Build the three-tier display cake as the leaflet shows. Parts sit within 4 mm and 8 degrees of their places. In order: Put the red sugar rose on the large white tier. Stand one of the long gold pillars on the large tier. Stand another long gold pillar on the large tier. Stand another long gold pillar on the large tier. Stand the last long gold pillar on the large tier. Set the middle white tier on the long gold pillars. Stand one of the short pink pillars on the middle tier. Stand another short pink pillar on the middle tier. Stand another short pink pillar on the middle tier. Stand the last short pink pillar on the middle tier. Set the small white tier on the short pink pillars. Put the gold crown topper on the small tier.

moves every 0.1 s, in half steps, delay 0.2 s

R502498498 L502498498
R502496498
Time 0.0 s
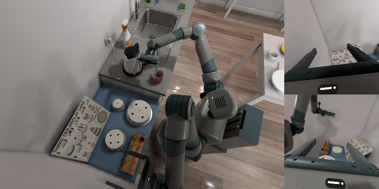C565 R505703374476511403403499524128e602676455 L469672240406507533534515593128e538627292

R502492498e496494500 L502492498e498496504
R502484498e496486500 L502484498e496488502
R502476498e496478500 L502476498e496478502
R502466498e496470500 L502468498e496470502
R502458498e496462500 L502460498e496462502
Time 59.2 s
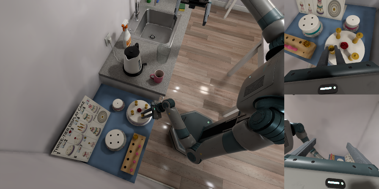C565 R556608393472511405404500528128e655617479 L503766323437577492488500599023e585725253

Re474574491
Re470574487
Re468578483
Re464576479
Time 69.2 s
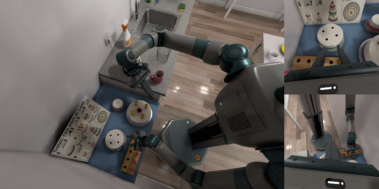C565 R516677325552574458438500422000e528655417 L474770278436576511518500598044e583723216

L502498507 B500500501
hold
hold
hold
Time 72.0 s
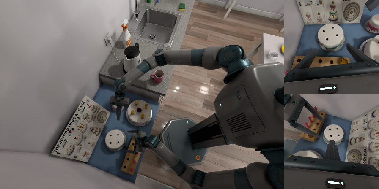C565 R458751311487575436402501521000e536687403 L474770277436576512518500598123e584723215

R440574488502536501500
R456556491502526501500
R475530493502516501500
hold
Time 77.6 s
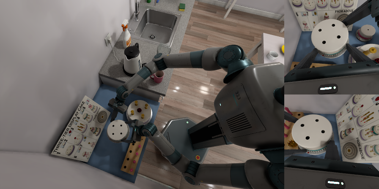C565 R447756311465576445414498552000e537690401 L471757293436577510516500599120e575721228

R567440561 L549434580
R565446559 L549440577
R563454555 L545448572
R555470544 L537464560503504502497
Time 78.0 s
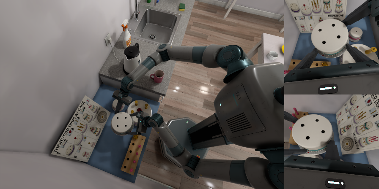C565 R456746323465576445415498552000e544684415 L480747305436576510517501599120e576721237

R543488526 L525480543
R530500511 L513492528
R520502498497498498500
hold
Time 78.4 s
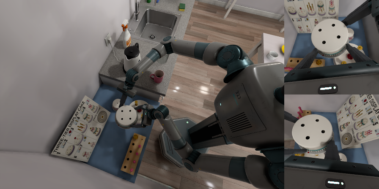C565 R463741333465576445414498552000e550678425 L487742314436576510517501599120e577721244

hold
hold
R521498493497498498500 L503492510502506504500
R529500502497502498500 L509494515500508503500
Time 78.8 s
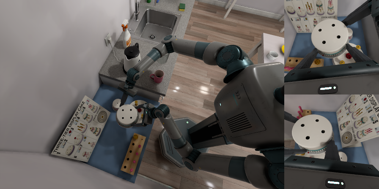C565 R464741334465576445415499552000e551678427 L488742316437577511517500599120e578721245

R546500516497510498500 L521494525500516503500
R563502530497516498500 L534494535500522503500e507504495
R580502543495522496500 L548494543500530503500e509506492
R593504553495526496500 L555494549502534501500
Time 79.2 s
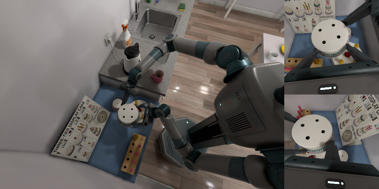C565 R467742337462576446417499556000e554677429 L490742318437577513521501598120e578722244

R600502557495530496500 L559496554500536500500
R600504557495530496500 L560496556500536500497
R595506550494528495500 L557500553499534502500
R586510543492524497500 L551504548500530503500
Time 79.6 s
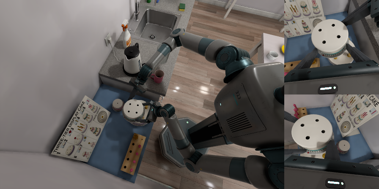C565 R480743348454575453429500570000e567674438 L500743325442578523539502592119e580723242

R564518525494516498500 L534514537500522503497
R542528508 L519524525503514502500e512504497
R524532496497500498500 L508530516
R516532490 L501530511
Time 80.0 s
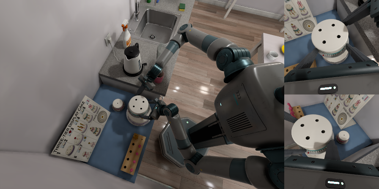C565 R491746357448575459440502580000e580671445 L507745331446579530552503585118e580723240

R513528487 L501526508
R511522486 L499518507
R509512489 L501510506
R508504493 L500500503
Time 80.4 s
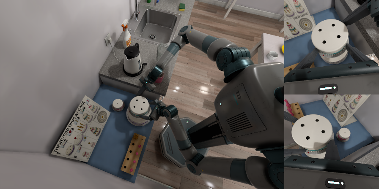C565 R492751358448575460440502580000e582673444 L508751331447578531553502585118e583724239

hold
hold
L499494504502502501497
hold
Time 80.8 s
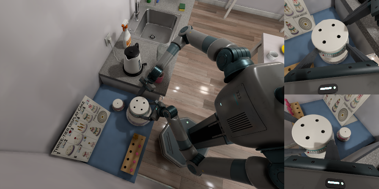C565 R492753358448575459440503580000e582674444 L508752331446578532553502584118e583724238

hold
L499494504503500502497
hold
hold
hold
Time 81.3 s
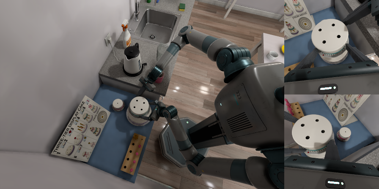C565 R492753358448575459440503580000e582674444 L508752331447578532554502584117e583724238

L499494504502502501511
hold
hold
hold
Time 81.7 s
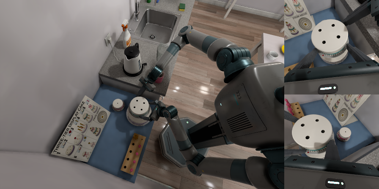C565 R493753358449575458440503580000e582674444 L508752332446578532554502584128e583724239

R506494499 L507492498
R508488506 L515486494
R512478520e499460520 L528476484
R517464536 L545464472
R502460540502498497500 L548458449502492501500e530514475
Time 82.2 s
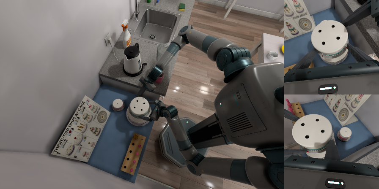C565 R493752358449575458439503579000e582673444 L508751332446578532554502584128e583724238

R470460528507494495500 L536456419502480501500e538514469
R437470509512488492500 L516470390502468501500e544516461
R413482494514486488500 L498490371502460501500e546514452
R403492484514484488500 L486514361502456501500e549514445
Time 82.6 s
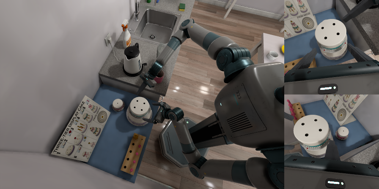C565 R493747364450576458438503579000e581664448 L515745324445577531550502586128e588726234

R402498481514484488500 L482528358502456501500e550510443
R402500481514484488500 L481534360500458503500e549508445
R405502481514484488500 L481538363500458503500e547506448
R407502482513486490500 L480538367500460503500e543504452
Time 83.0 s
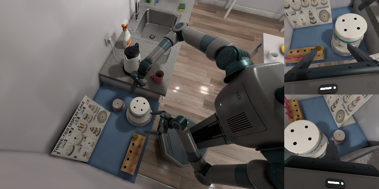C565 R477745362459582461432501573000e568667442 L513746302439577518529501596128e596729224

R414502483513486490500 L481540370502460501500e539502457
R427500486511490493500 L483536387502466501500e533500465
R447500489509492495500 L484528411500472503500
R467498494 L490518441499482502500
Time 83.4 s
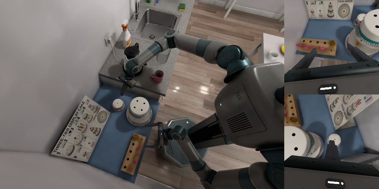C565 R461746360468588464426501567000e553673431 L510752280435576504506500600128e604730215

hold
R496498499 L500502487
L501500496
hold
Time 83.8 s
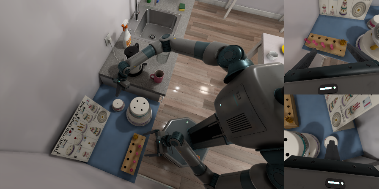C565 R454746358472590466423500564000e545674425 L507757268435576496493500600128e607730212

hold
L501506498500500500460
L501516498500500500460
L500526500502500501460
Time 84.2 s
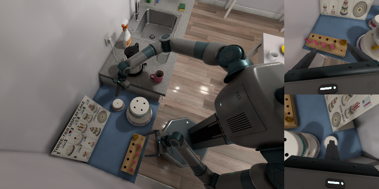C565 R453747358472590466423500564000e545674424 L507757268435576495493500600128e607729212

L497536500502500501460
L488546498500500500470
L477554497500500500500
L465558495
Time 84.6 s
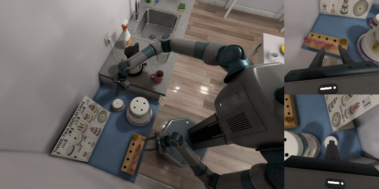C565 R453747358471590466423500564000e545674425 L507761268435576495493500600048e608730212

L460558496
L463548496
L470538496
L482522496
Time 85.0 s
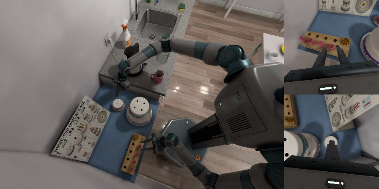C565 R453747358471590466424500564000e545674425 L501772268435576495492500600040e605729212

hold
hold
hold
L501498498500500500470
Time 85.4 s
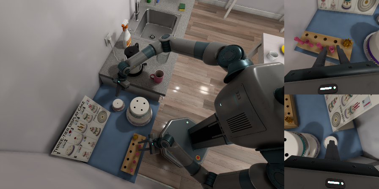C565 R453747358471590466424500564000e545674425 L497776267435576495493500600040e604729213

hold
hold
hold
L503496500
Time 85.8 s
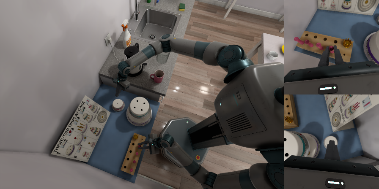C565 R453747359471590466424500564000e545674425 L497776267435576495493500600018e603729213

L503488500
L503474500e499500504
L501452498
L503432500
L501408506500504500500
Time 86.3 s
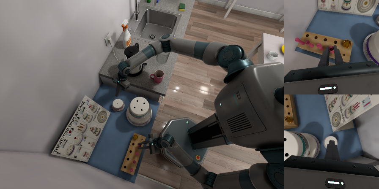C565 R453747358471590466424500564000e545674425 L497773267435576495493500600018e603729213

L500392516500508500500
L498382534500514500500e451490510
L498382554500518500500e442488525
L497390574500522500500e436488541
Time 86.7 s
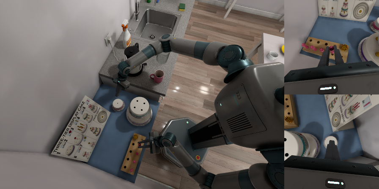C565 R454747358471590466424500564000e545674425 L497756270435576498497500600018e598727213

L496400592500522500500
L495412603500524500500
L494420610502524501500
L494430617500526500500e433476572
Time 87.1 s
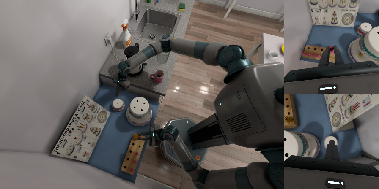C565 R453747358471590466424500564000e545674425 L496740282435576505507500600018e590726218

L494436620500526500500e438474578
L496442624500526500500e441472581
L494448626502526501500e444470580
L494454626502526501500e448468579
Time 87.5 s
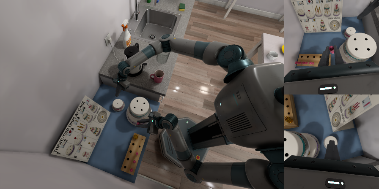C565 R453747358471590466424500564000e545674425 L495729302436576514522500598018e579722230

L496458624502526501500e447462573
L494462623502526501500e432450556
L495468622503526500500e422440540
L496482617501526498500e424438531
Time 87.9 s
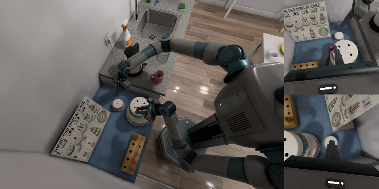C565 R453747359471590466424500564000e545674425 L493721323439576523536500593018e570717243

L497500607501524498500
L499516581500520500500
L501526550502514501500
L503522522
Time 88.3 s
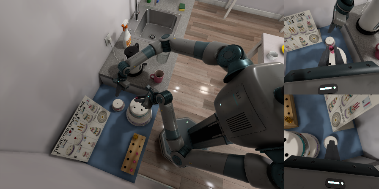C565 R453747358471590466424500564000e545674425 L492719343443576531549500587018e558708250

hold
hold
hold
hold
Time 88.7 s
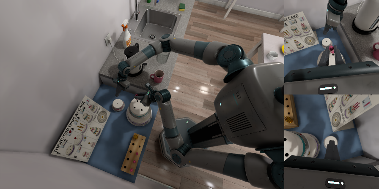C565 R454747358471590466424500564000e545674425 L492723347444576535553500585018e557707252

hold
L505508497
L507518495
L508530493
L507538495
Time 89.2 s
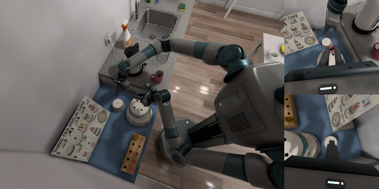C565 R453747359471590466424500564000e545674425 L492724347444576534553500585018e557707252

L505542497
L504542498
L502538497
L502532497e513510500
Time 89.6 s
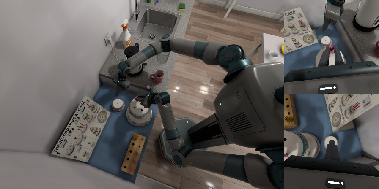C565 R454747358471590466424500564000e545674425 L493730347444576534553500585018e560709250

L502520497
hold
hold
hold
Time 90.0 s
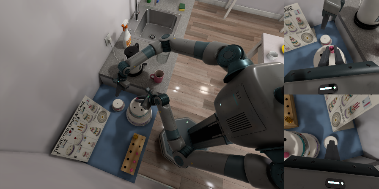C565 R453747358471590466424500564000e545674425 L493736347444576535553500585018e562711249

L503500500500500500521
hold
hold
hold
